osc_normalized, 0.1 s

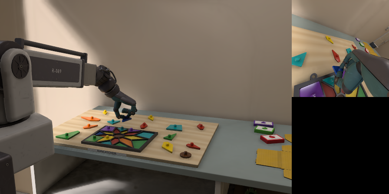R 687 56 65, 1 0 -100, 79 -62 1, 0, tips 18 35 105, 19 58 104, 7 33 77, -8 30 70, -17 31 62. Base. Camera -396 -684 489, 83 49 -24, 51 -86 0

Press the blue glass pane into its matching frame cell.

[-0.126, 0.079, -0.012, 0.005, -0.007, -0.084, 1.00, 0.000, 0.000, 0.000, 0.000, 0.000, 0.000, 0.000, 0.000, 0.000, 0.000, 0.000, 0.000, 0.000, 0.000, 0.000, 0.000, 0.000, 0.000]
